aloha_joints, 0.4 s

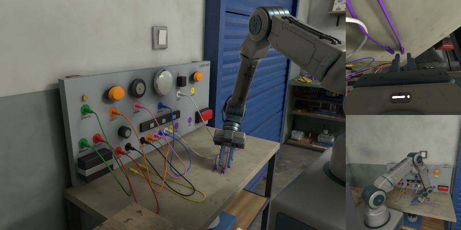R joints 22 59 -4 98 -145 -65 14, 463 -75 30, -28 65 -71, -92 -40 0, 19. Torso joints 566. Base. Camera 8 620 453, 69 -67 -29, -69 -72 0
[0.389, 1.036, -0.068, 1.714, -2.538, -1.131, 0.248, 0.17, 0.566, 0.000, 0.000, 0.000]

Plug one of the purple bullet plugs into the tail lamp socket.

[0.389, 1.068, -0.067, 1.699, -2.531, -1.116, 0.237, 0.17, 0.566, 0.000, 0.000, 0.000]
